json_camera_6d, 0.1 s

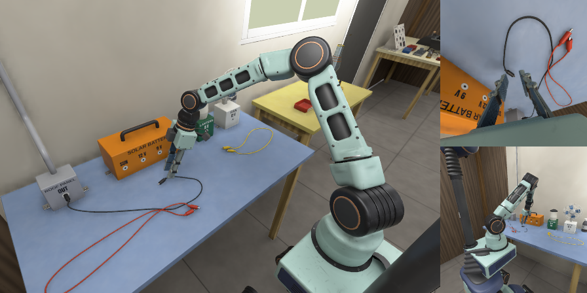R -183 83 871, -37 82 44, 44 57 -69, 32. Base. Camera 680, 6 -79 -61
{"arm": {"position": [-0.183, 0.083, 0.871], "rotation": [0.822, 0.063, 0.567, 0.436, 0.573, -0.695], "gripper": 0.032}, "base": [0.000, 0.000, 0.000]}

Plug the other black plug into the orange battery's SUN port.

{"arm": {"position": [-0.182, 0.088, 0.876], "rotation": [0.821, 0.058, 0.568, 0.438, 0.573, -0.693], "gripper": 0.033}, "base": [0.000, 0.000, 0.000]}
